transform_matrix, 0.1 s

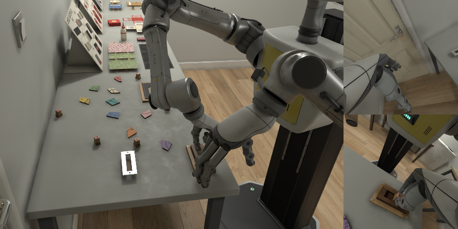R 413 15 53, 12 -3 -99, -95 30 -13, 4, tips 16 36 134, 17 64 135, 7 49 68, -11 46 60. L 551 308 264, 0 0 -100, -100 0 0, 104, tips 9 10 133, 25 -112 135, 6 -113 135, -11 -113 131. Base. Camera 875 701 705, -37 -75 -54, -91 42 4
right matrix: -0.302 -0.945 0.125 0.413 -0.953 0.301 -0.025 0.015 -0.014 -0.127 -0.992 0.053; gripper: 0.004; thumb: 0.016 0.036 0.134; index: 0.017 0.064 0.135; middle: 0.007 0.049 0.068; ring: -0.011 0.046 0.060
left matrix: 0.001 -1.000 -0.002 0.551 -1.000 -0.001 -0.002 0.308 0.002 0.002 -1.000 0.264; gripper: 0.104; thumb: 0.009 0.010 0.133; index: 0.025 -0.112 0.135; middle: 0.006 -0.113 0.135; ring: -0.011 -0.113 0.131
base: 0.000 0.000 0.000

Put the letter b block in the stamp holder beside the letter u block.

right matrix: -0.303 -0.952 0.047 0.416 -0.953 0.303 -0.003 0.015 -0.011 -0.046 -0.999 0.049; gripper: 0.000; thumb: 0.015 0.046 0.131; index: 0.018 0.054 0.132; middle: 0.007 0.048 0.068; ring: -0.011 0.045 0.061
left matrix: 0.001 -1.000 -0.001 0.551 -1.000 -0.001 -0.001 0.308 0.001 0.001 -1.000 0.264
